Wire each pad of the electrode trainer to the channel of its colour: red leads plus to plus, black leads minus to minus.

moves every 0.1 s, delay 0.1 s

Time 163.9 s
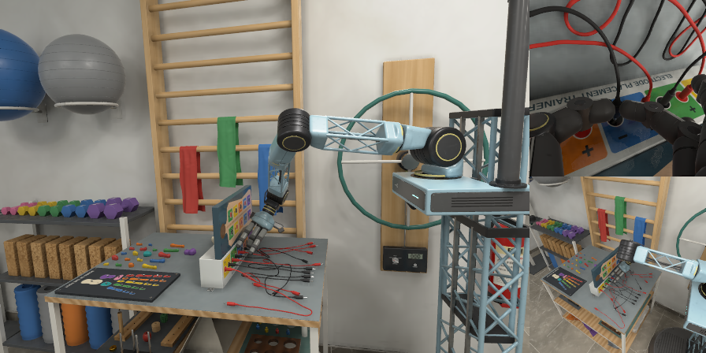C509 R480639599451581468491458410004t500485658i530594676m500512661r470594677e527510533

hold
hold
hold
hold
R499500500
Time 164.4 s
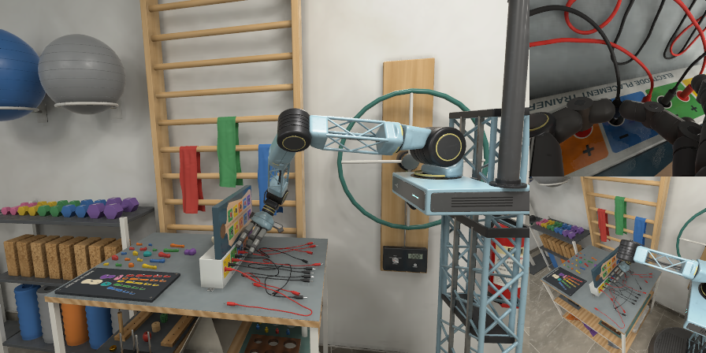C509 R480639599451581468491458410004t500485658i530594676m500512661r470594677e527510533

hold
hold
R499499500
R499499499500498501500e500502497
R499499498500497502500
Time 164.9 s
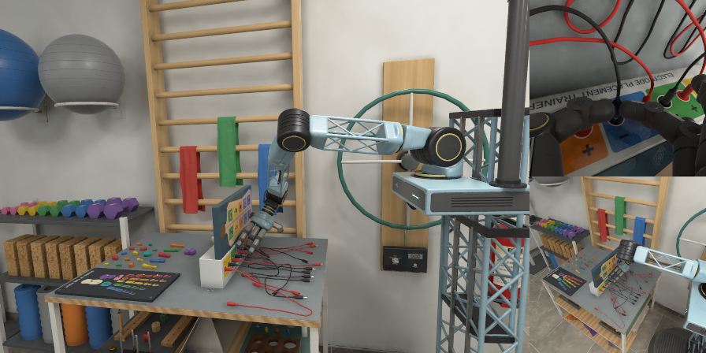C509 R480639599451581468491458410004t500485658i530594676m500512661r470594677e527510533

R499499498500497502500t500510494m500484490
R498498498500497501500t500512493m500481488
R497499498t500514492m500479486
R496500498t500516490m500477484
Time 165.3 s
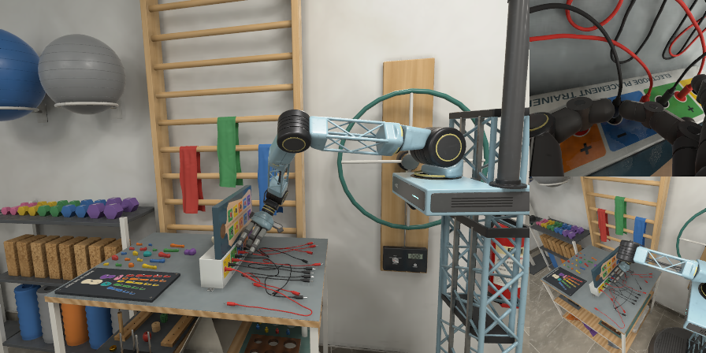C509 R479639599451580466495458409004t500484658i530594676m500512661r470594677e527511533

R495500499t500517489m500474482
R494499499t500518488m500473480
hold
hold
